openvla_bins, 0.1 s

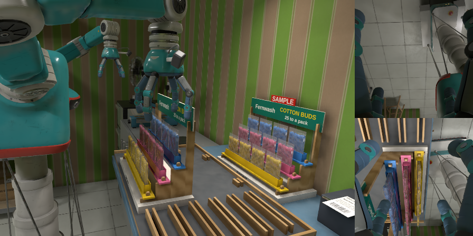R -31 -15 519, -3 98 20, -91 -11 40, 99, tips 0 -57 123, 57 0 123, 0 56 123, -56 0 123. L -320 -208 1166, -3 98 20, 90 12 -42, 126, tips 0 73 123, 73 0 123, 0 -73 123, -73 0 123. Base. Camera 372, 3 -98 -21

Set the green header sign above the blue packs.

done
